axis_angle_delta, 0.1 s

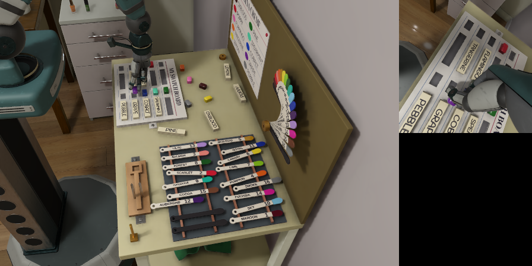R 363 132 849, -9 -59 -80, 12 79 -60, 0, tips 48 52 115, 20 45 119, 5 40 64. Base. Camera 444 -781 1633, 9 66 -75, 99 -12 2

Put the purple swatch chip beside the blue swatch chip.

position: -0.6 1.3 -0.8; rotation: 0.00 0.00 1.00 3.6; thumb: -0.6 0.1 0.1; index: 0.0 0.0 0.1
base: 0.0 0.0 0.0
